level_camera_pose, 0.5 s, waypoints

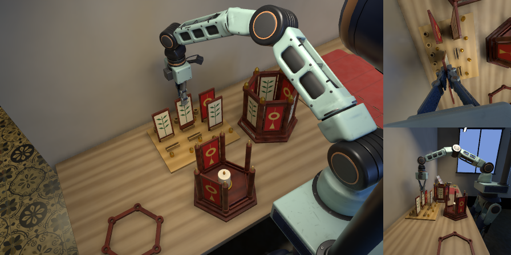R -110 785 843, 0 100 0, 50 1 -87, 5. Base. Camera 984, -7 75 66, 100 10 0
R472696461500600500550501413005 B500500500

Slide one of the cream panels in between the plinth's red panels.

R470691418500600501589500455000
